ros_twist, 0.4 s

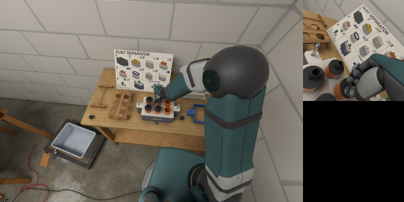R 429 312 144, 0 0 -100, 78 62 0, 9, tips 14 33 124, 22 56 125, 4 59 126. Base. Head 21 58. Camera 4 197 826, 49 19 -85, 35 -94 0

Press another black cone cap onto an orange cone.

twist: {linear: {x: 0.000, y: 0.000, z: -0.037}, angular: {x: 0.00, y: 0.00, z: 0.00}}
gripper: {position: 0.000}
thumb: {thumb_x: 0.000, thumb_y: 0.000, thumb_z: 0.000}
index: {index_x: 0.000, index_y: 0.000, index_z: 0.000}
middle: {middle_x: 0.000, middle_y: 0.000, middle_z: 0.000}
cmd_vel: {linear: {x: 0.000, y: 0.000}, angular: {z: 0.000}}
head: {pan: 0.00, tilt: 0.00}
